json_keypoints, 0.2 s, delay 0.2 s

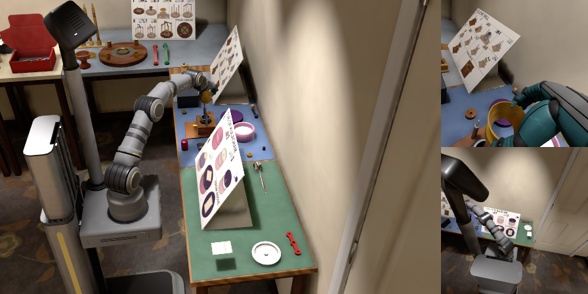R 419 563 203, -13 36 -92, 90 44 4, 48, tips 12 6 104, 20 67 105, 6 65 105. Base. Camera 233 -1181 1275, 11 78 -62, 99 -14 0
{"arm": {"points": [434.8, 520.2, 313.8, 388.6, 548.5, 201.5, 449.3, 577.9, 204.2], "thumb": [12.4, 5.8, 104.5], "index": [19.5, 67.1, 105.1], "middle": [5.6, 64.8, 105.4]}, "base": [0.0, 0.0, 0.000]}

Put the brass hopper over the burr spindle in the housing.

{"arm": {"points": [426.3, 529.6, 295.3, 387.1, 561.5, 183.3, 435.0, 584.4, 185.6], "thumb": [12.8, 17.4, 103.9], "index": [18.9, 61.0, 104.4], "middle": [5.5, 59.0, 104.2]}, "base": [0.0, 0.1, 0.000]}
